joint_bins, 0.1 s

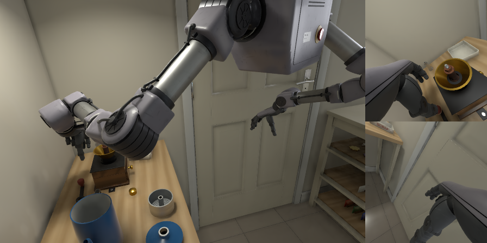R joints -59 -2 131 1 -35 -3, 147 -263 850, 0 0 -100, 100 0 0, 96, tips 15 -12 123, 26 105 124, 5 106 125, -16 106 122, -40 102 103. L joints 2 52 94 70 -60 -32, 483 495 958, 4 0 -100, -87 50 -3, 66, tips 15 -7 124, 24 -87 125, 5 -88 125, -11 -40 66, -27 -38 59. Torso joints 554. Base. Camera -295 679 1360, 68 -61 -41, -69 -72 -7

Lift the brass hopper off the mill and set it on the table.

128 128 128 128 128 128 255 128 128 128 128 128 128 128 128 128 128 128 128 128 128 128 119 132 146 121 129 145 226 128 131 128 128 125 128 128 125 128 128 128 128 128 128 128 128 128 128 128
